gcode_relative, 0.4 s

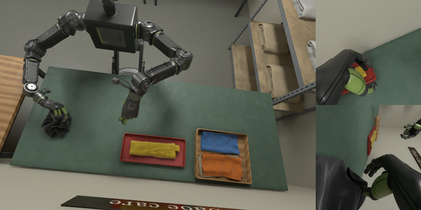R 614 -240 77, 79 21 -58, -18 98 11, 31, tips 15 24 125, 24 70 125, 6 70 125, -10 40 66, -22 39 60. L 579 154 247, 0 -35 -94, -100 1 -1, 38, tips 15 -20 124, 24 -73 125, 6 -73 125, -10 -40 66, -21 -39 60. Base. Camera 782 296 1005, -34 4 -94, -10 99 8

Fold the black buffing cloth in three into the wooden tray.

T1 G91 G1 X2.0 Y6.1 Z-10.3
